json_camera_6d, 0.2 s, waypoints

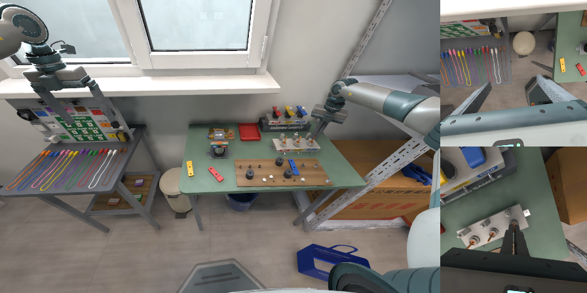R 495 -51 770, 0 71 71, 87 35 -34, 5. L -460 -97 521, 0 71 71, 99 -8 9, 128. Base. Camera 592, 0 -71 -71
{"right": {"position": [0.495, -0.051, 0.770], "rotation": [0.487, -0.618, 0.617, 0.873, 0.345, -0.344], "gripper": 0.005}, "left": {"position": [-0.460, -0.097, 0.521], "rotation": [-0.120, -0.701, 0.703, 0.993, -0.083, 0.086], "gripper": 0.128}, "base": [0.000, 0.000, 0.000]}

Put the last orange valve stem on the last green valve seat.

{"right": {"position": [0.495, -0.048, 0.773], "rotation": [0.487, -0.619, 0.616, 0.873, 0.344, -0.345], "gripper": 0.000}, "left": {"position": [-0.460, -0.098, 0.521], "rotation": [-0.120, -0.701, 0.703, 0.993, -0.085, 0.085], "gripper": 0.128}, "base": [0.000, 0.000, 0.000]}
